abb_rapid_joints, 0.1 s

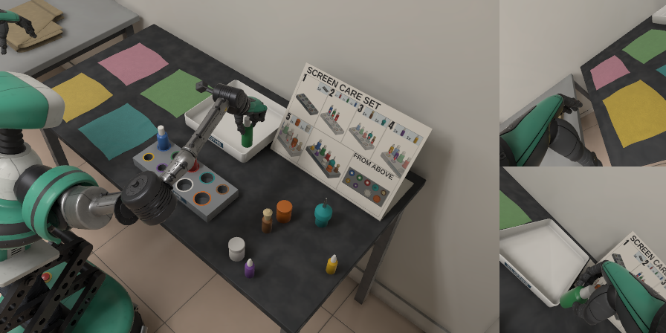R joints 9 121 24 85 114 -62 6, 618 -435 158, 0 -1 -100, 100 3 0, 27, tips 15 26 124, 24 67 125, 7 68 125, -10 43 56, -22 42 51. L joints 147 86 -74 112 94 -101 26, 469 382 215, 0 0 -100, -100 0 0, 96, tips 15 12 123, 21 -106 124, 4 -106 125, -13 -107 122, -28 -104 102. Torso joints 60. Base. Camera -216 -1005 1124, 55 37 -75, 56 -83 1
T_ROB_R: MoveAbsJ [8.9,120.7,24.0,84.7,114.5,-61.8,6.3], vmax, fine, tool0;
T_ROB_R: g_MoveTo 26.8;
T_ROB_R: Set_thumb [15.0,25.9,124.2];
T_ROB_R: Set_index [24.1,67.1,125.4];
T_ROB_R: Set_middle [6.5,68.3,125.3];
T_ROB_R: Set_ring [-9.7,42.8,55.8];
T_ROB_R: Set_little [-21.9,41.8,50.9];
T_ROB_L: MoveAbsJ [146.7,86.1,-74.2,111.6,94.0,-100.7,25.8], vmax, fine, tool0;
T_ROB_L: g_MoveTo 96.0;
T_ROB_L: Set_thumb [15.1,12.0,123.1];
T_ROB_L: Set_index [21.1,-105.7,124.2];
T_ROB_L: Set_middle [4.0,-106.2,125.3];
T_ROB_L: Set_ring [-12.5,-106.9,121.6];
T_ROB_L: Set_little [-28.1,-104.4,102.2];
Set_torso [60.2];
Set_base [0.0,0.0,0.0];

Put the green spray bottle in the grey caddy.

T_ROB_R: MoveAbsJ [13.6,119.7,23.1,93.0,113.1,-61.9,10.0], vmax, fine, tool0;
T_ROB_R: g_MoveTo 12.1;
T_ROB_R: Set_thumb [16.0,40.5,120.3];
T_ROB_R: Set_index [22.9,60.0,123.5];
T_ROB_R: Set_middle [6.3,61.8,123.3];
T_ROB_R: Set_ring [-10.2,42.4,56.0];
T_ROB_R: Set_little [-21.6,41.7,51.1];
T_ROB_L: MoveAbsJ [146.7,86.1,-74.1,111.5,94.0,-100.7,25.8], vmax, fine, tool0;
